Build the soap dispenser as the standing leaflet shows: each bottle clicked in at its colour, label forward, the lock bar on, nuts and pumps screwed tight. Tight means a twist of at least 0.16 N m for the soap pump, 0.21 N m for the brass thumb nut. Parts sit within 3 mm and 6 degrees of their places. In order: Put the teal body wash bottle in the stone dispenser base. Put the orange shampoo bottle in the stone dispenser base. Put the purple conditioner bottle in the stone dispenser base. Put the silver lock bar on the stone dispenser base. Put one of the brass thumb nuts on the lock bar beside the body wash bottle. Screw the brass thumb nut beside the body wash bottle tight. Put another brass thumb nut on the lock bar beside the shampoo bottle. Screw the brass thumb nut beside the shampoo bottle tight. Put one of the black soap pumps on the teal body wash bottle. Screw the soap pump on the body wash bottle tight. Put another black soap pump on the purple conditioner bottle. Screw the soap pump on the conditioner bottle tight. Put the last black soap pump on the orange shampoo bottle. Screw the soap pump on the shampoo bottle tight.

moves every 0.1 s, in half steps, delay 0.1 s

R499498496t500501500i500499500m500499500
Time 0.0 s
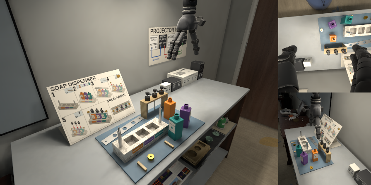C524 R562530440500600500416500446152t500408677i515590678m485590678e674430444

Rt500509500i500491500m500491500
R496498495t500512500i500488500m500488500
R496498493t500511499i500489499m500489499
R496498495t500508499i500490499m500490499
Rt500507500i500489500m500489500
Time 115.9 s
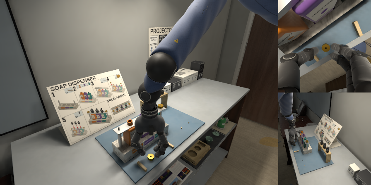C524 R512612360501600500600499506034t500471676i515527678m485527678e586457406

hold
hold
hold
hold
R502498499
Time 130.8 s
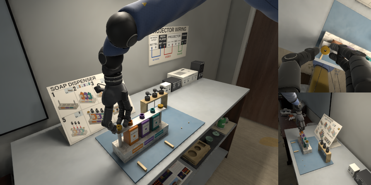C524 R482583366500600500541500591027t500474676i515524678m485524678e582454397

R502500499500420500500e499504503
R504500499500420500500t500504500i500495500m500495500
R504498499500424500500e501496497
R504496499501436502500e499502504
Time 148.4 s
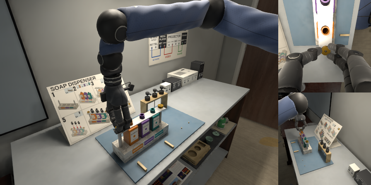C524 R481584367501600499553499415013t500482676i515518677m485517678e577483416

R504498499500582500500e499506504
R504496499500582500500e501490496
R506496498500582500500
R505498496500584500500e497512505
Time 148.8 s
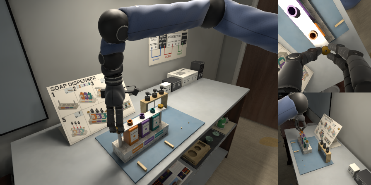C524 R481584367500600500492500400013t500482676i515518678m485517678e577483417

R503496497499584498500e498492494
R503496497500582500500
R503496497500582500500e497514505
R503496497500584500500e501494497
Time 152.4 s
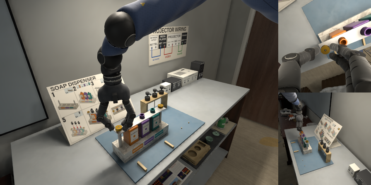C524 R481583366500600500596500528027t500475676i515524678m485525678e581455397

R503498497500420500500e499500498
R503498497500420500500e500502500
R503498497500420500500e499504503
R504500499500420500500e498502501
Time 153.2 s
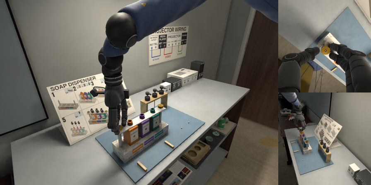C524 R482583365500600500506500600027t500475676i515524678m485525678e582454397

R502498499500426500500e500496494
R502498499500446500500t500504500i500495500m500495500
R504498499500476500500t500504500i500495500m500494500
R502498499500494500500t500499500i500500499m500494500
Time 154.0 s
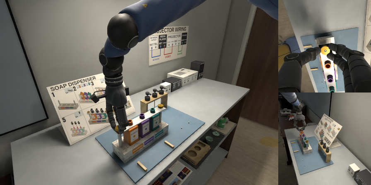C524 R482584366500600500452500588017t500479676i515519678m485517678e582453395

R503496497t500513495i500489497m500490496
Ri500489496
Rt500513495i500488496
Rt500515494i500487495m500488495
Rt500517493i500485494m500486494
R503496497500504500500t500519492i500484494m500485494
R501496497500528500500
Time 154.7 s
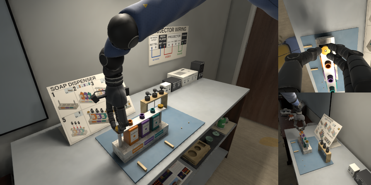C524 R482584366500600500453500588014t500481676i515518678m485516678e582452395

R501496497500556500500t500518492
R501496497500580500500
R499496498500598500500
R499496498500604500500
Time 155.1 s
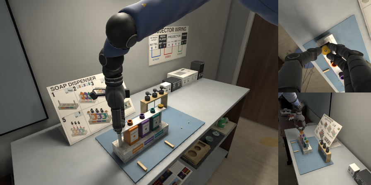C524 R482584365500600500497500600014t500481676i515518678m485516678e582457399

R499496498500606500500
R500496500500606500500
R500496500500606500500
R500496500500602500500
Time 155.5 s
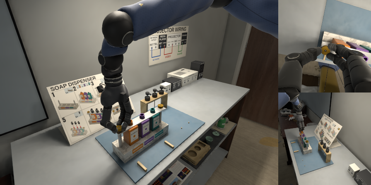C524 R481584365500600500570500571014t500481676i515518678m485516678e580466407

R502496499499600498500
R503498501499600498500
R503498501500600500500
R503496501502600499500e494532514
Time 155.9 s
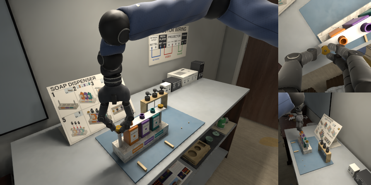C524 R481584366500600500600500502014t500480676i515518678m485516678e578475412

R503498501499598498500
R504496501500598500500
R504496501500592500500
R504496501499586498500e496508501
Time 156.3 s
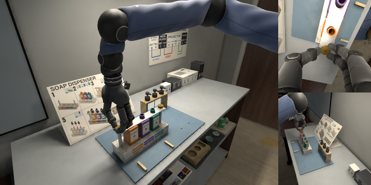C524 R481584366500600500575500434014t500480676i515517678m485516678e577483416

R504496501499584498500e501490496
R506496498502584499500
R506496500502584499500e501504502
R506498500500584500500e504492499
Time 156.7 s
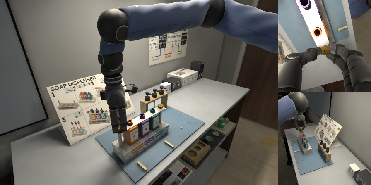C524 R481584366500600500520500402014t500480676i515517678m485516678e577484416

R506496498500584500500
R506496498500584500500e499516509
R504498499500584500500e503496501
R506496498500584500500e502492499
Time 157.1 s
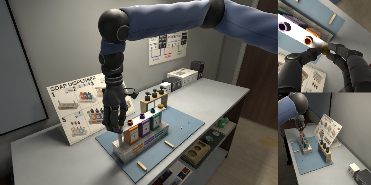C524 R482584367500600500457500410014t500480676i515517678m485516678e577485417

R505496496500578500500i500484493m500487494e503486495
R503496497500570500500e508464485
R503496497500560500500i500484494m500487495e510450478
R503496497500552500500t500516494i500486495m500488496e510454478
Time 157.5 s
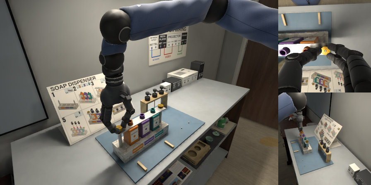C524 R482584366500600500415500447014t500480676i515517677m485516678e578479415

R503496497500544500500t500515494i500487495m500489496e507466483
R504496499500540500500t500517493i500485494m500487495e504484492
R504496499498532501500t500519492i500484493m500485494e503490497
R503496497498526501500e506482492
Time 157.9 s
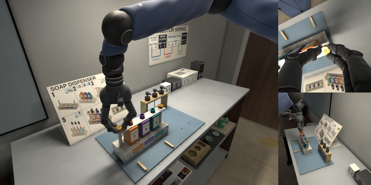C524 R482584366500600500403500477014t500480676i515517678m485517678e579472411

R504496499500516500500
Rt500518492
hold
hold
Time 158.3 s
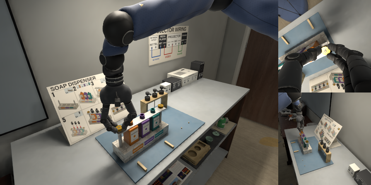C524 R482584366500600500401500486014t500481676i515517677m485517678e580469409

R501496497500514500500
R501496497500528500500
R501496497500530500500e498510507
R501496497500526500500
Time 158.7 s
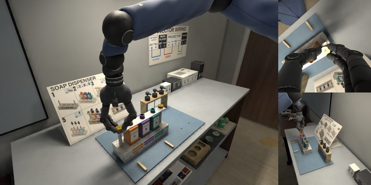C524 R482584366500600500400500498014t500481676i515517677m485517678e580470410

R503496497500522500500
R504496499500518500500
R502496499
hold
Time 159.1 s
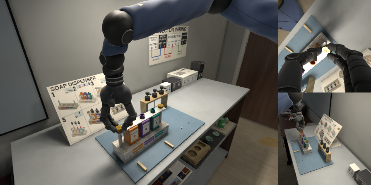C524 R482584366500600500401500512014t500481676i515517677m485517678e579471411

hold
hold
hold
R502494499
hold
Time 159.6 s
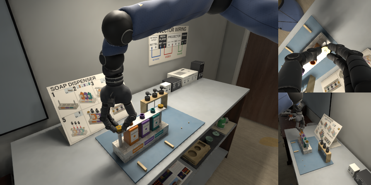C524 R482584366500600500401500512014t500481676i515517677m485517678e579471411

hold
Rt500509496i500492497m500492497
Rt500501500i500499500m500499500
Rt500499500i500501500m500502500
Rt500498500i500503500m500503500
Rt500497499i500504499m500503499
Rt500493500i500507500m500508500
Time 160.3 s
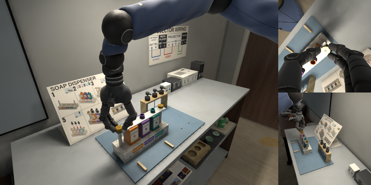C524 R482583366500600500401500512020t500478676i515520678m485520679e579471411

Rt500493500i500508500m500507500
R502498499t500496501
Ri500502500
hold
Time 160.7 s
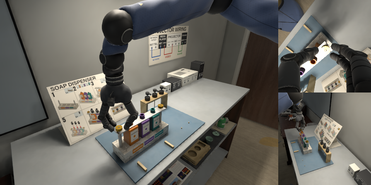C524 R482583366500600500401500513034t500471677i515528678m485527678e580471411

R501488497t500502499m500498499
R504472499500498500500t500508498i500495499m500493498
R508464512500496500500t500502499i500499500m500498499
R517470534500494500500t500507498i500495499m500495499e531462505
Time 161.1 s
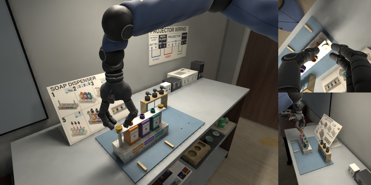C524 R483580367500600500401500512027t500476676i515526677m485524677e580470411

R530478560500492500500t500498501i500499501m500501501e544452513
R539480584500490500500t500503500i500497500m500498500e555464535
R545484601500486500500t500496502i500501501m500502501e558480551
R548488611500484500500e562486556
